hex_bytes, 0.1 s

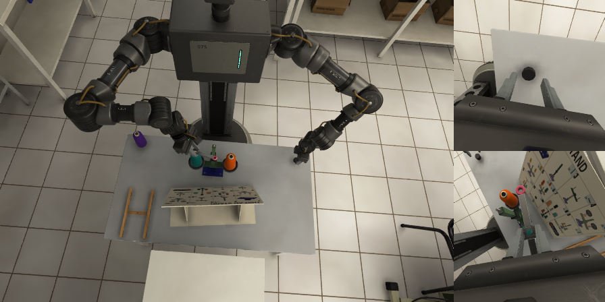R -81 1050 452, 36 93 -11, -30 0 -96, 23. L 444 1338 547, 0 100 0, -19 0 -98, 50. Base. Camera 1388, 4 92 40, 100 -5 0

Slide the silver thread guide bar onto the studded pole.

8CF75582383A80F76ADD68008008008008008008BD800800800
